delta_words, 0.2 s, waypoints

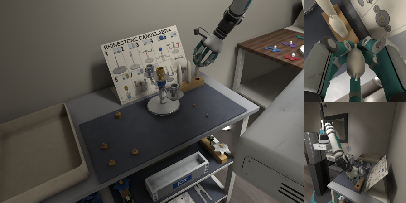R 182 464 932, -57 82 3, 70 46 54, 19, tips 0 -16 146, 16 -4 146, 10 14 146, -12 16 147, -16 -5 147. Base. Camera 1437, -6 59 81, 99 10 0

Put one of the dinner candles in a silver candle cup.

R left 2 up 52 near 2 cw 1 close 15t500512493i482504489m490485489r511484490l518506488 B500500500
